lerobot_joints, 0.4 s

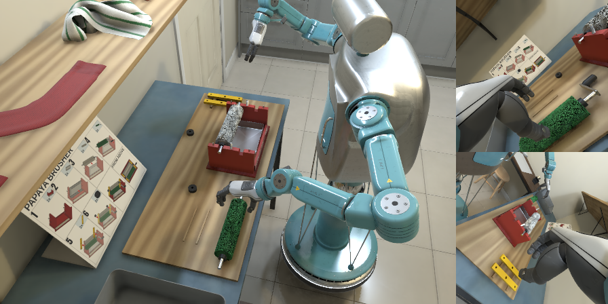R joints 33 60 4 118 96 -93 -50, 425 -327 242, 30 -5 -95, 18 98 0, 35, tips 15 22 125, 21 72 125, 4 72 125. L joints 72 96 -82 133 42 -36 51, 430 360 141, 21 -4 -98, -96 17 -21, 71, tips 15 -4 124, 21 -89 125, 4 -90 125. Torso joints 300. Base. Camera 366 1063 1086, 8 -70 -71, -100 -10 -2
{"right_j1.pos": 33.5, "right_j2.pos": 60.3, "right_j3.pos": 3.8, "right_j4.pos": 117.6, "right_j5.pos": 95.6, "right_j6.pos": -92.6, "right_j7.pos": -50.0, "right_grip.pos": 36, "right_thumb_x.pos": 15.4, "right_thumb_y.pos": 22.0, "right_thumb_z.pos": 124.6, "right_index_x.pos": 21.1, "right_index_y.pos": 71.9, "right_index_z.pos": 125.1, "right_middle_x.pos": 4.2, "right_middle_y.pos": 71.9, "right_middle_z.pos": 124.9, "left_j1.pos": 72.3, "left_j2.pos": 96.4, "left_j3.pos": -82.3, "left_j4.pos": 133.2, "left_j5.pos": 42.3, "left_j6.pos": -36.1, "left_j7.pos": 51.4, "left_grip.pos": 74, "left_thumb_x.pos": 14.8, "left_thumb_y.pos": -3.9, "left_thumb_z.pos": 124.2, "left_index_x.pos": 21.2, "left_index_y.pos": -89.2, "left_index_z.pos": 125.3, "left_middle_x.pos": 3.7, "left_middle_y.pos": -89.6, "left_middle_z.pos": 125.4, "t1.pos": 299.9, "forward.pos": 0.0, "left.pos": 0.0, "turn_left.pos": 0.0}

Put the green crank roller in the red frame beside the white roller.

{"right_j1.pos": 33.5, "right_j2.pos": 60.4, "right_j3.pos": 3.8, "right_j4.pos": 117.6, "right_j5.pos": 95.6, "right_j6.pos": -92.6, "right_j7.pos": -49.9, "right_grip.pos": 37, "right_thumb_x.pos": 15.6, "right_thumb_y.pos": 21.7, "right_thumb_z.pos": 124.6, "right_index_x.pos": 21.1, "right_index_y.pos": 71.6, "right_index_z.pos": 125.9, "right_middle_x.pos": 4.2, "right_middle_y.pos": 72.1, "right_middle_z.pos": 125.0, "left_j1.pos": 68.8, "left_j2.pos": 94.4, "left_j3.pos": -87.3, "left_j4.pos": 128.6, "left_j5.pos": 31.2, "left_j6.pos": -30.2, "left_j7.pos": 58.1, "left_grip.pos": 74, "left_thumb_x.pos": 14.6, "left_thumb_y.pos": -3.8, "left_thumb_z.pos": 124.3, "left_index_x.pos": 21.3, "left_index_y.pos": -89.0, "left_index_z.pos": 125.3, "left_middle_x.pos": 3.8, "left_middle_y.pos": -89.5, "left_middle_z.pos": 125.4, "t1.pos": 299.9, "forward.pos": 0.1, "left.pos": 0.2, "turn_left.pos": 0.0}
